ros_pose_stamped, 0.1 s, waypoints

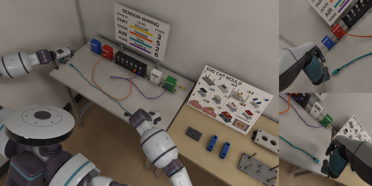R 613 -284 62, 2 -20 -98, 100 -7 4, 9, tips 24 37 133, 26 79 136, 9 54 93. L 699 534 64, 34 22 -91, -94 8 -33, 9, tips 25 -37 134, 26 -79 135, 9 -54 93. Base. Camera 52 -507 1183, 51 31 -80, 57 -82 5
right_pose: {position: {x: 0.6125, y: -0.2838, z: 0.0621}, orientation: {x: 0.728, y: 0.678, z: -0.060, w: 0.080}}
right_gripper: {position: 0.0087}
right_thumb: {thumb_x: 0.0243, thumb_y: 0.0373, thumb_z: 0.1332}
right_index: {index_x: 0.0263, index_y: 0.0787, index_z: 0.1357}
right_middle: {middle_x: 0.0089, middle_y: 0.0542, middle_z: 0.0927}
left_pose: {position: {x: 0.6992, y: 0.5337, z: 0.0640}, orientation: {x: -0.677, y: 0.706, z: -0.040, w: 0.204}}
left_gripper: {position: 0.0088}
left_thumb: {thumb_x: 0.0246, thumb_y: -0.0373, thumb_z: 0.1336}
left_index: {index_x: 0.0262, index_y: -0.0790, index_z: 0.1350}
left_middle: {middle_x: 0.0089, middle_y: -0.0539, middle_z: 0.0929}
base: {forward: 0.0000, left: 0.0000, turn_left: 0.000}

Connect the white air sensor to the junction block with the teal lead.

right_pose: {position: {x: 0.6134, y: -0.2829, z: 0.0621}, orientation: {x: 0.727, y: 0.678, z: -0.065, w: 0.080}}
right_gripper: {position: 0.0091}
right_thumb: {thumb_x: 0.0243, thumb_y: 0.0376, thumb_z: 0.1340}
right_index: {index_x: 0.0262, index_y: 0.0789, index_z: 0.1357}
right_middle: {middle_x: 0.0089, middle_y: 0.0541, middle_z: 0.0927}
left_pose: {position: {x: 0.6998, y: 0.5335, z: 0.0638}, orientation: {x: -0.676, y: 0.707, z: -0.039, w: 0.204}}
left_gripper: {position: 0.0093}
left_thumb: {thumb_x: 0.0242, thumb_y: -0.0378, thumb_z: 0.1329}
left_index: {index_x: 0.0263, index_y: -0.0784, index_z: 0.1349}
left_middle: {middle_x: 0.0088, middle_y: -0.0539, middle_z: 0.0930}
base: {forward: -0.0001, left: 0.0005, turn_left: 0.000}
